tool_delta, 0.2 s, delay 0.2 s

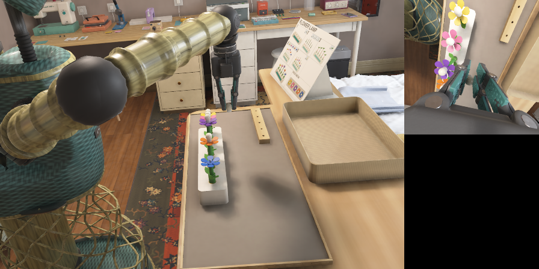R 37 449 991, 0 100 1, 100 0 -1, 16. Base. Camera 673, -4 49 87, 100 9 0

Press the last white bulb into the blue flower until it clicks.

R465484494501499464484 B500500500
